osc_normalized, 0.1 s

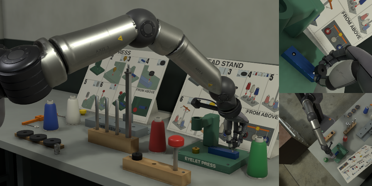R 568 -495 66, 1 0 -100, 95 -31 0, 18, tips 12 24 104, 20 55 105, 5 55 105, -9 36 46. Base. Camera -644 -742 461, 89 40 -20, 41 -91 1

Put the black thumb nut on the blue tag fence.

[0.000, 0.000, -0.003, 0.005, -0.007, 0.000, 0.92, 0.000, 0.000, 0.000, 0.000, 0.000, 0.000, 0.000, 0.000, 0.000, 0.000, 0.000, 0.000, 0.000, 0.000, 0.000]
